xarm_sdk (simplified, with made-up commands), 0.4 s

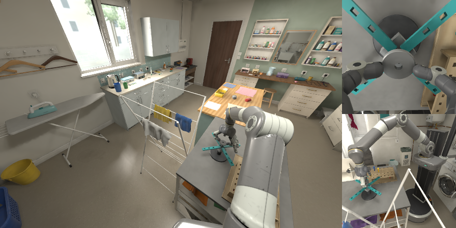R 692 -158 1020, -2 -3 -100, -49 -87 4, 45, tips 0 -36 158, 30 100 173, 0 32 161, -30 102 173. Base. Camera 27 169 1739, 80 12 -58, 14 -99 0
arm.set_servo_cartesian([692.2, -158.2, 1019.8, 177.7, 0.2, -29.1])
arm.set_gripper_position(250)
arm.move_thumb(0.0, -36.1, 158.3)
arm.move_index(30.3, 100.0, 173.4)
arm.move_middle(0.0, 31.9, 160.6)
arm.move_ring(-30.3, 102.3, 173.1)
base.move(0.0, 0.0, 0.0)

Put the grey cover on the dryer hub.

arm.set_servo_cartesian([689.8, -158.4, 1005.2, 179.4, 1.5, -29.0])
arm.set_gripper_position(166)
arm.move_thumb(0.0, -32.8, 157.8)
arm.move_index(30.3, 100.2, 173.3)
arm.move_middle(0.0, 27.4, 159.2)
arm.move_ring(-30.3, 102.0, 173.3)
